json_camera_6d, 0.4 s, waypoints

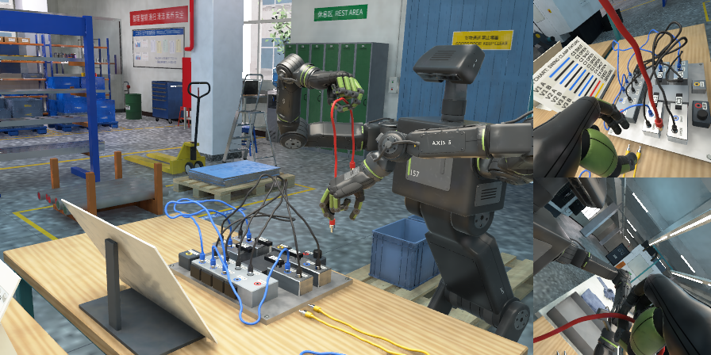R 220 -173 1244, 35 89 -30, 73 -46 -50, 0, tips 16 40 106, 19 49 108, 7 45 63, -10 43 56, -22 42 51. L 186 90 1202, -1 88 47, 99 6 -10, 35, tips 15 -22 124, 24 -72 126, 6 -72 125, -10 -40 66, -22 -39 59. Base. Camera 612, 3 -97 -23
{"right": {"position": [0.220, -0.173, 1.244], "rotation": [0.583, 0.044, 0.811, 0.735, -0.455, -0.503], "gripper": 0.000, "thumb": [0.016, 0.040, 0.106], "index": [0.019, 0.049, 0.108], "middle": [0.007, 0.045, 0.063], "ring": [-0.010, 0.043, 0.056], "little": [-0.022, 0.042, 0.051]}, "left": {"position": [0.186, 0.090, 1.202], "rotation": [0.120, -0.464, 0.878, 0.993, 0.062, -0.103], "gripper": 0.035, "thumb": [0.015, -0.022, 0.124], "index": [0.024, -0.072, 0.126], "middle": [0.006, -0.072, 0.125], "ring": [-0.010, -0.040, 0.066], "little": [-0.022, -0.039, 0.059]}, "base": [0.000, 0.000, 0.000]}

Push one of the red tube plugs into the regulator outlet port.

{"right": {"position": [0.220, -0.173, 1.245], "rotation": [0.583, 0.044, 0.811, 0.735, -0.455, -0.503], "gripper": 0.000, "thumb": [0.019, 0.046, 0.103], "index": [0.021, 0.044, 0.104], "middle": [0.007, 0.044, 0.063], "ring": [-0.010, 0.043, 0.056], "little": [-0.021, 0.041, 0.051]}, "left": {"position": [0.186, 0.090, 1.202], "rotation": [0.120, -0.464, 0.878, 0.993, 0.062, -0.103], "gripper": 0.036, "thumb": [0.015, -0.022, 0.124], "index": [0.024, -0.072, 0.125], "middle": [0.006, -0.072, 0.125], "ring": [-0.010, -0.040, 0.065], "little": [-0.022, -0.039, 0.059]}, "base": [0.000, 0.000, 0.000]}
